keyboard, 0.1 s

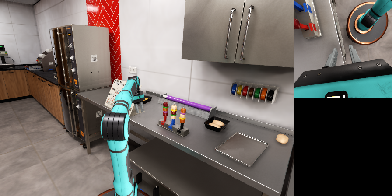R -48 470 1143, 22 95 -22, -71 0 -71, 36. Base. Camera 602, 0 31 95, 100 -1 0

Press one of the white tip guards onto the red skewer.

B -7 32 0.0
